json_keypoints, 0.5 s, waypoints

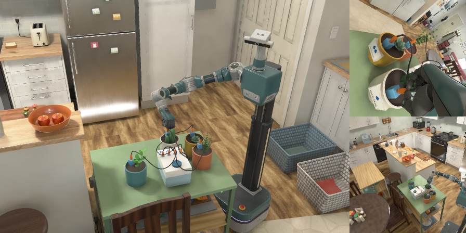R 619 -209 168, 23 5 -97, -20 98 1, 0, tips 18 37 106, 19 55 108, 6 44 71, -10 40 65, -21 39 58. Base. Camera 1706 1161 1374, -54 -65 -54, -78 63 2
{"arm": {"points": [590.8, -215.9, 284.6, 620.5, -219.3, 168.0, 616.5, -199.7, 168.1], "thumb": [17.7, 36.7, 105.8], "index": [18.9, 55.2, 107.8], "middle": [6.5, 43.7, 71.4], "ring": [-9.6, 40.1, 64.6], "little": [-21.0, 39.2, 57.5]}, "base": [0.0, 0.0, 0.000]}

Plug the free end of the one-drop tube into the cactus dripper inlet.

{"arm": {"points": [590.5, -215.9, 263.0, 619.3, -219.9, 146.2, 615.3, -200.2, 146.2], "thumb": [19.8, 56.1, 94.0], "index": [22.9, 36.6, 95.0], "middle": [6.5, 44.0, 65.7], "ring": [-9.6, 40.2, 60.1], "little": [-20.5, 39.3, 53.3]}, "base": [0.0, 0.1, 0.000]}
